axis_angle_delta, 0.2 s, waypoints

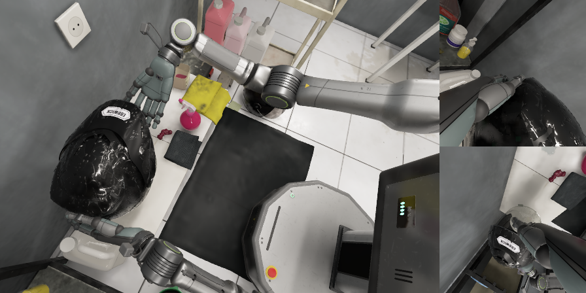R 831 -68 652, 13 96 24, 5 23 -97, 37, tips 66 124 88, 31 167 120, 5 189 113, -21 172 116, -47 146 101. L 791 158 528, 68 -72 -12, -62 -66 43, 45, tips 82 -104 103, 39 -160 125, 7 -172 132, -26 -162 126, -57 -136 109. Camera 542 159 1166, 2 -40 -92, -91 -38 14

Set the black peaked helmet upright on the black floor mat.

right position: -0.4 1.7 3.1; rotation: 1.00 0.06 0.07 8.0; gripper: 2.2; thumb: 0.1 0.0 0.0; index: 0.1 0.3 -0.5; middle: -0.8 -3.3 3.0; ring: 0.0 0.0 0.0; little: 0.0 -0.1 0.0
left position: 0.3 -1.2 2.8; rotation: -0.33 -0.69 -0.64 1.3; gripper: 4.9; thumb: -0.4 0.4 0.8; index: 0.0 -0.1 0.0; ring: 0.0 0.1 0.0; little: 1.1 1.4 1.1
